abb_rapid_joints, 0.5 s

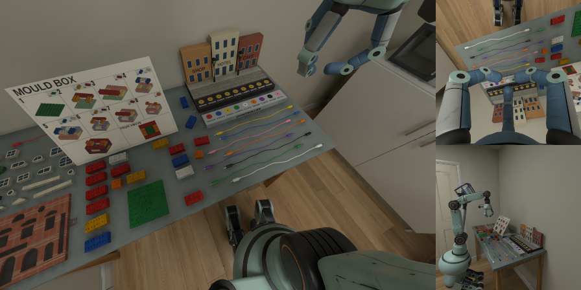R joints -1 -21 88 0 102 -59, 270 4 397, -1 0 -100, 49 87 0, 23, tips 0 -20 133, 17 10 132, -17 10 132. Torso joints 139. Base. Camera 51 202 552, 49 -6 -87, -12 -99 0
MoveAbsJ [-1.0,-20.8,87.6,-0.1,102.0,-59.4], vmax, fine, tool0;
g_MoveTo 23.4;
Set_thumb [0.0,-20.1,132.5];
Set_index [17.0,9.5,132.1];
Set_middle [-17.0,9.5,132.1];
Set_torso [139.4];
Set_base [0.0,0.0,0.0];

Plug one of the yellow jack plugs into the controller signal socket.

MoveAbsJ [-0.3,-20.8,87.7,0.2,101.9,-60.0], vmax, fine, tool0;
g_MoveTo 23.7;
Set_index [17.2,9.7,132.1];
Set_middle [-17.3,9.7,132.1];
Set_base [5.9,-18.6,2.4];
